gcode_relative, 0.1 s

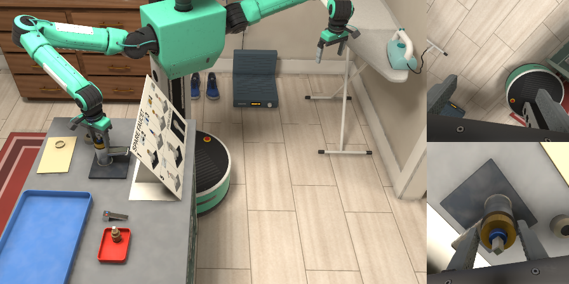R 382 -513 124, 0 0 -100, -85 -53 0, 53. L 510 468 266, 0 0 -100, 0 -100 0, 110. Base. Camera 1519 -688 1187, -61 36 -70, 50 87 1

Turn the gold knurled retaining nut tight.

T1 G91 G1 X0.2 Y-0.5 Z0.6 A0.1 B-0.1 C11.4 S53.3
